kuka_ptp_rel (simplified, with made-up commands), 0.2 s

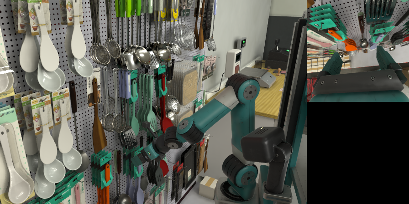R joints -34 0 135 36 8 33, 614 -22 1098, 72 -21 -67, -28 -96 0, 92. Torso joints 655. Camera 296 912 1717, 26 -89 -36, -96 -28 0

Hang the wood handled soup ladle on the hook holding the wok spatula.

PTP_REL {A1 -0.03, A2 0.03, A3 0.04, A4 0.02, A5 -0.04, A6 0.06}
SET_torso({t1 -17.9})
